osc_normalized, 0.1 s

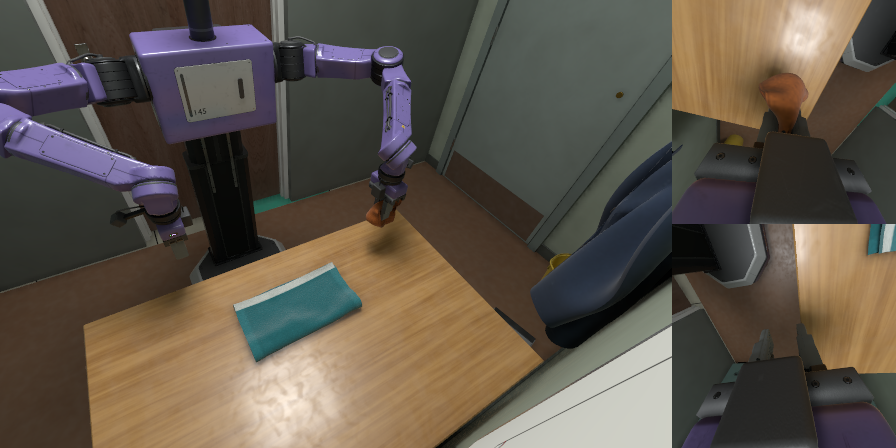R 422 -224 951, -10 0 -99, 99 3 -10, 36. L 540 307 952, 0 0 -100, -99 -12 0, 18. Base. Camera 1044 -201 1597, -57 40 -71, 50 86 8

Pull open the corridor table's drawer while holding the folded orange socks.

[-0.024, 0.089, -0.059, -0.004, -0.034, -0.008, -0.46, 0.000, 0.000, 0.000, 0.000, 0.000, 0.000, 0.81, 0.000, 0.000, 0.000]
